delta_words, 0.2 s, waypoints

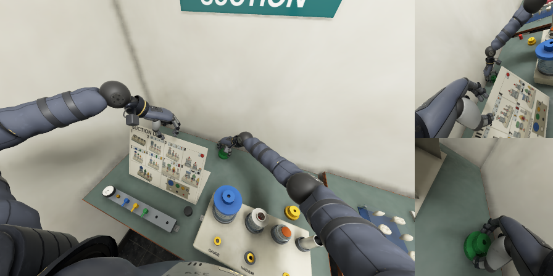R 105 676 522, 0 100 1, -60 -1 80, 54, tips 15 12 124, 24 81 125, 6 81 125, -10 40 66, -22 39 59. L -155 392 387, 0 100 0, -88 0 -48, 34, tips 15 -22 125, 24 -71 125, 7 -71 126, -10 -41 65, -21 -39 60. Base. Camera 1472, 0 73 68, 100 0 0

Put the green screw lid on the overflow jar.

R up 1 close 5t500504500i500496500m500496500r500500500l500499500 L right 1 away 1 tipaway 0 close 1t500500500i500500500m500500500r500501498l500500500 B500500500
